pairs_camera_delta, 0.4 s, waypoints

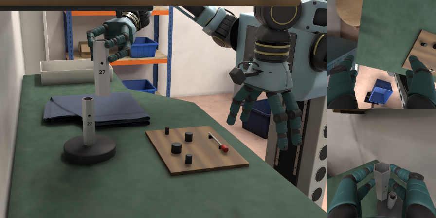R -142 -136 882, -31 58 -75, -95 -12 30, 26, tips 18 -20 131, 19 22 131, -19 22 131, -19 -20 131. L 188 36 723, -3 94 34, -54 -30 79, 112, tips 19 66 131, 19 -66 131, -19 -66 131, -19 66 131. Camera 436, 3 -94 -33

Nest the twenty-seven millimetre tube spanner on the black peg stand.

R: position x=-40 y=+0 z=+3 rotation rx=-0.1 ry=-6.7 rz=-2.1 grip=-15 thumb thumb_x=+0 thumb_y=+10 thumb_z=-3 index index_x=+0 index_y=-14 index_z=-4 middle middle_x=+0 middle_y=-14 middle_z=-4 ring ring_x=+0 ring_y=+12 ring_z=-4 | L: position x=+0 y=+0 z=+0 rotation rx=+0.1 ry=-0.1 rz=+0.0
